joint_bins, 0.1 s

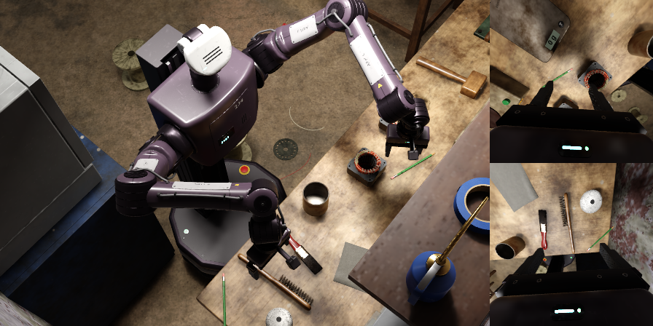R joints -31 146 46 96 -83 45 136, 483 -241 248, 0 0 -100, 0 -100 0, 110. L joints 139 25 -143 81 -71 46 77, 558 255 193, 0 0 -100, -83 -56 0, 70. Torso joints 647. Camera 855 -576 1698, -37 30 -88, 75 66 -9

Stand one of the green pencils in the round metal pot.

128 128 128 128 128 128 128 255 130 127 123 129 132 131 92 78 128
